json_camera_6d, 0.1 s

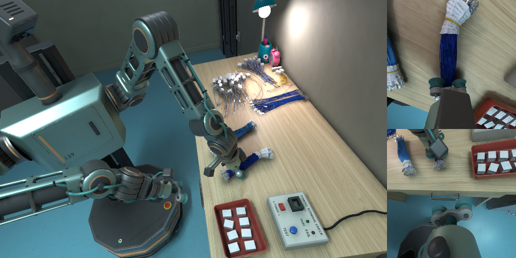R -37 200 648, 71 31 63, 36 61 -71, 40. L 155 152 722, 38 62 69, 36 59 -73, 40. Camera 637, -16 -71 -68
{"right": {"position": [-0.037, 0.200, 0.648], "rotation": [0.606, -0.728, -0.321, 0.358, 0.610, -0.706], "gripper": 0.040}, "left": {"position": [0.155, 0.152, 0.722], "rotation": [0.854, -0.520, -0.003, 0.356, 0.589, -0.726], "gripper": 0.040}}

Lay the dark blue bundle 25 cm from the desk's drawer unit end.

{"right": {"position": [-0.036, 0.201, 0.648], "rotation": [0.607, -0.727, -0.322, 0.358, 0.611, -0.705], "gripper": 0.040}, "left": {"position": [0.139, 0.165, 0.723], "rotation": [0.863, -0.506, 0.008, 0.354, 0.592, -0.724], "gripper": 0.040}}
